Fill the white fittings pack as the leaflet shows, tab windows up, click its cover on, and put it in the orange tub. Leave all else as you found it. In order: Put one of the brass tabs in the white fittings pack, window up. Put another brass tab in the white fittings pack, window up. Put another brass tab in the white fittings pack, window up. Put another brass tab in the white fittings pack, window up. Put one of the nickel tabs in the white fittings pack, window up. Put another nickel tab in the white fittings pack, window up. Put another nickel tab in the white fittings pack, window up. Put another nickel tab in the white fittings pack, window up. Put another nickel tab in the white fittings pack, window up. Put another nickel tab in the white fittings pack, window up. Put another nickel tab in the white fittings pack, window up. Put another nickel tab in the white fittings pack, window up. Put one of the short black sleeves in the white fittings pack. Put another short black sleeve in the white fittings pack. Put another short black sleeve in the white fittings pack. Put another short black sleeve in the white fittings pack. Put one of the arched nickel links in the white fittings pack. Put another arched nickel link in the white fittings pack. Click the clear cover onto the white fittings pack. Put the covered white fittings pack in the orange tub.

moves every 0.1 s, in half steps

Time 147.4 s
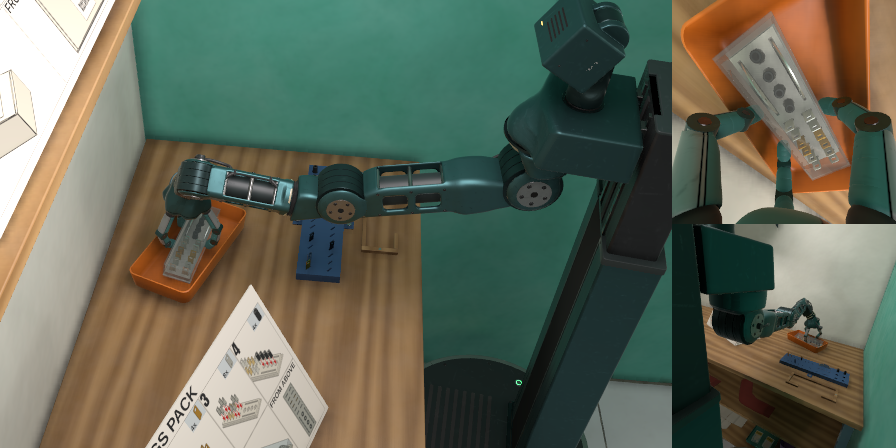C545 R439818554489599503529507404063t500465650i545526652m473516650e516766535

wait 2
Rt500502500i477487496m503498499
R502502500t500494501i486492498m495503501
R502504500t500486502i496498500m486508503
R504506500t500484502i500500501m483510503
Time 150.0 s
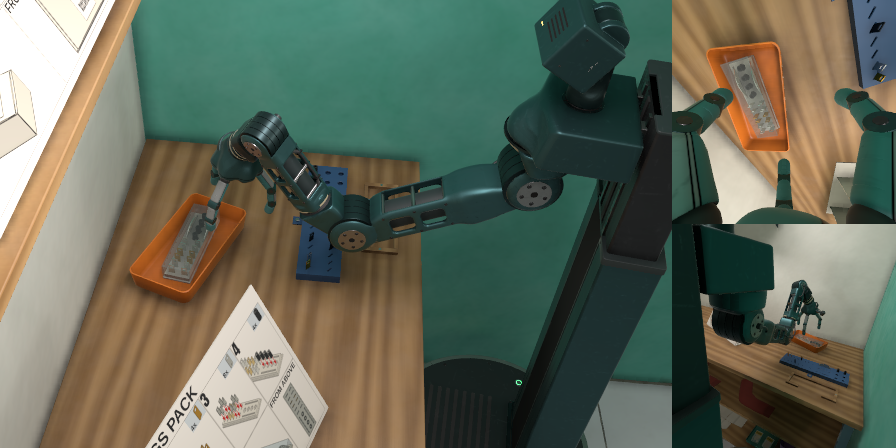C545 R464790551488599500554507416129t500427653i563536653m437536653e523785536

R502498500500498498500
hold
hold
hold
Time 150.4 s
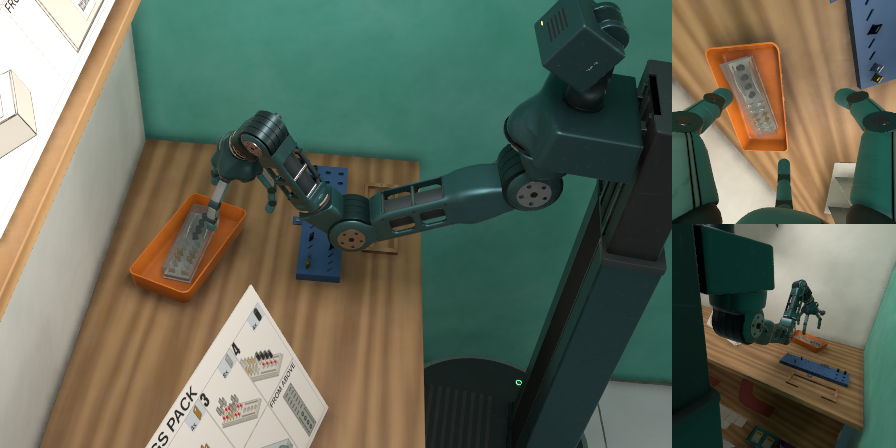C545 R464790551488599500555507416129t500427653i563536653m437536653e522785536

hold
hold
hold
hold
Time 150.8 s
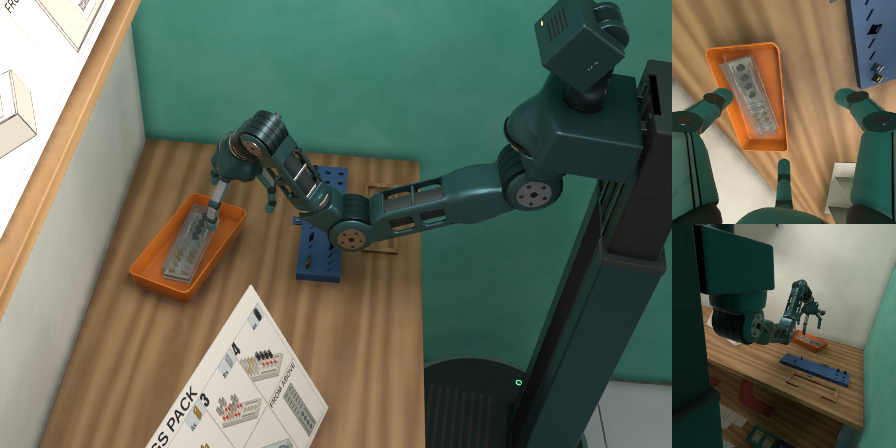C545 R464790551488599500554507416129t500427653i563536653m437536653e522785536

hold
hold
hold
hold
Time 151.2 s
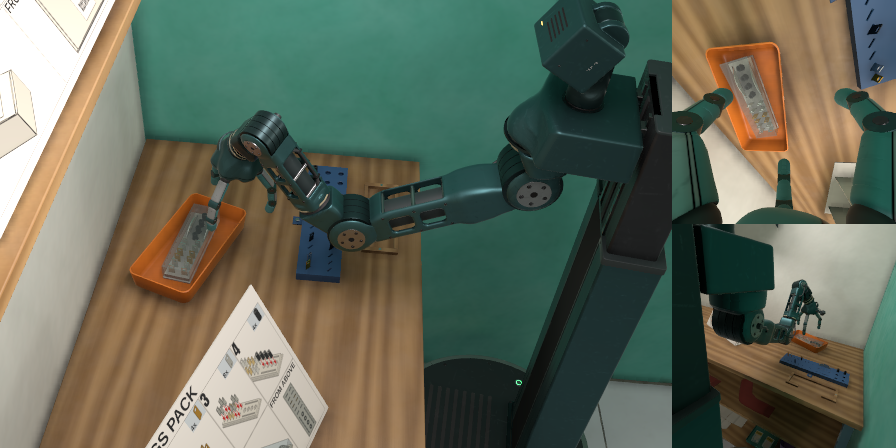C545 R464790551488599500554507416129t500427653i563536653m437536653e522785536

done
